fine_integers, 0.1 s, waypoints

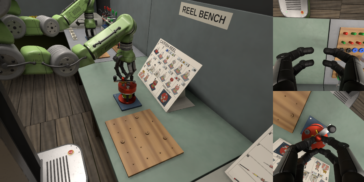R 513 -75 163, 0 0 -100, -56 83 0, 13, tips 18 -14 147, 18 14 146, -18 6 143, -18 -6 143. L 448 400 204, 0 0 -100, 0 100 0, 22, tips 18 19 130, 18 -19 131, -18 -19 131, -18 19 131. Base. Camera 229 -758 588, 38 73 -57, 90 -43 6
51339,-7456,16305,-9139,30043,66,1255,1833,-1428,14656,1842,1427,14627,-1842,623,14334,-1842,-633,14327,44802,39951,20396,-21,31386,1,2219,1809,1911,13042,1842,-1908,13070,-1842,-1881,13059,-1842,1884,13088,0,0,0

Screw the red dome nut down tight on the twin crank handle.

51655,-8448,16337,-1052,31385,49,17,1858,-408,14241,1842,118,14123,-1842,234,14144,-1842,-171,14139,44773,39883,20399,-13,31388,13,2203,1809,1951,13045,1842,-1859,13058,-1842,-1890,13052,-1842,1893,13081,7,-24,0
